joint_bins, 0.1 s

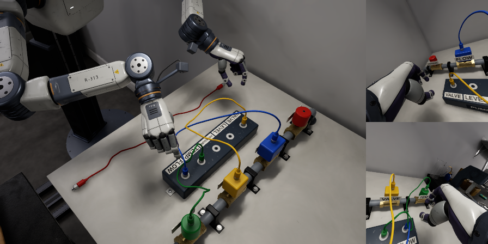R joints 67 46 -67 93 19 -87 98, 696 -338 204, 40 -7 -91, 55 -78 30, 16, tips 15 25 124, 15 69 125, 7 44 74, -10 40 66, -21 39 60. L joints 75 16 -84 79 20 -69 92, 729 12 170, 38 -13 -92, -90 -26 -34, 16, tips 15 -25 124, 15 -69 126, 6 -44 74, -10 -40 66, -21 -39 59. Torso joints 722. Base. Camera 908 -698 807, -30 57 -76, 88 47 0

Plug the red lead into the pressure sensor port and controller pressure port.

128 129 128 130 128 127 126 41 128 128 128 128 128 128 128 128 128 128 128 128 128 128 128 128 128 128 129 128 126 127 43 128 128 128 128 128 128 128 128 128 128 128 128 128 128 128 128 128 128 128
